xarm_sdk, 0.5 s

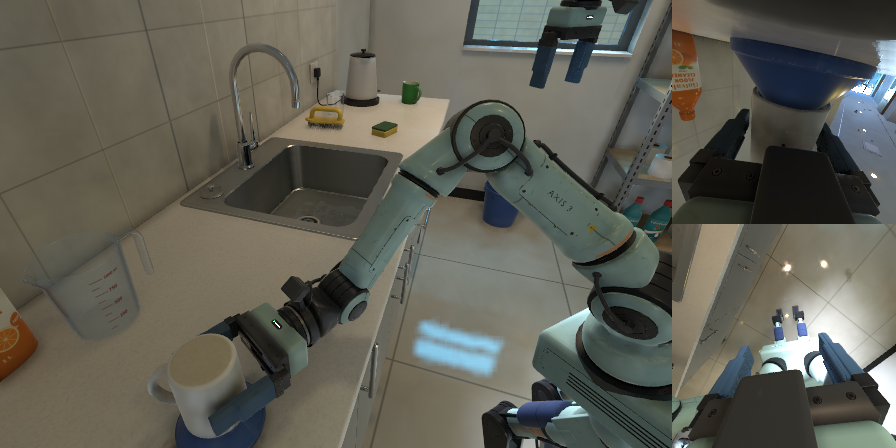R 297 2 327, 0 0 -100, 0 -100 0, 94. L 97 763 89, -27 96 0, -96 -27 0, 94. Camera -193 726 481, 75 -36 -55, -43 -90 0
right.set_servo_cartesian([297.3, 1.6, 326.8, -180.0, 0.0, 0.0])
right.set_gripper_position(850)
left.set_servo_cartesian([97.1, 763.3, 88.8, -176.4, 89.9, -70.9])
left.set_gripper_position(850)

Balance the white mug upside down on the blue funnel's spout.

left.set_servo_cartesian([100.1, 750.7, 97.6, -167.2, 89.9, -61.7])
